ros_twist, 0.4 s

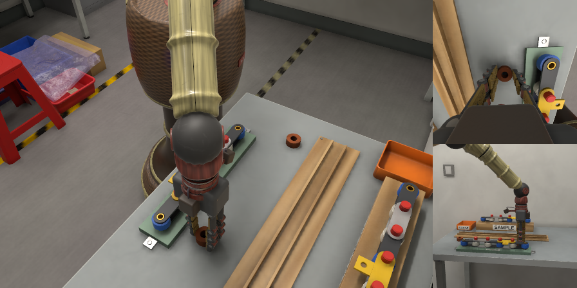R 349 -668 807, 0 0 -100, -98 19 0, 36. Base. Camera 531 -1027 1481, -27 64 -72, 93 37 -1

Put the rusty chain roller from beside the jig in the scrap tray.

twist: {linear: {x: 0.069, y: 0.067, z: 0.116}, angular: {x: 0.00, y: 0.00, z: 0.00}}
gripper: {position: 0.026}
cmd_vel: {linear: {x: 0.000, y: 0.000}, angular: {z: 0.000}}
